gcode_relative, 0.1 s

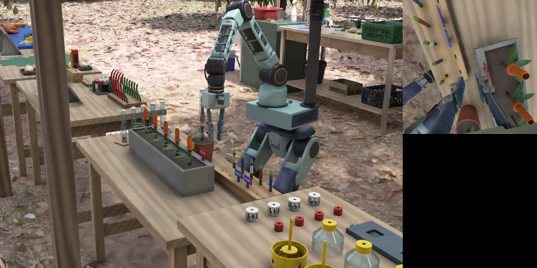R 516 115 911, 0 0 -100, 97 -26 0, 28. Camera 1863 1502 1550, -64 -70 -31, -74 67 1

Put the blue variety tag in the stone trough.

G91 G1 X-1.9 Y21.2 Z-3.9
